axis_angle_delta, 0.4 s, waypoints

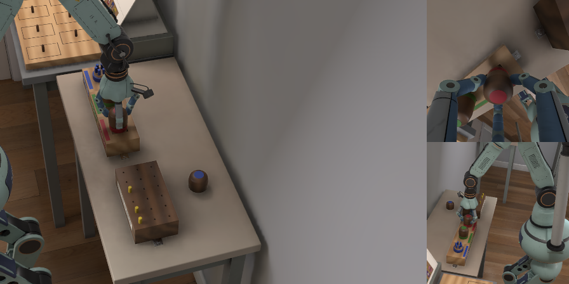R 372 44 98, 0 0 -100, -93 -36 0, 47, tips 0 -31 146, 27 17 146, -27 16 146. Base. Camera 84 -1274 1427, 28 63 -72, 94 -33 7

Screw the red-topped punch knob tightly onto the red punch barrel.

position: 0.0 0.1 -0.3; rotation: 0.12 0.63 -0.77 0.2; gripper: 5.5; thumb: 0.0 -0.5 0.0; index: 0.4 0.3 0.0; middle: -0.4 0.2 0.0
base: 0.0 0.0 0.0
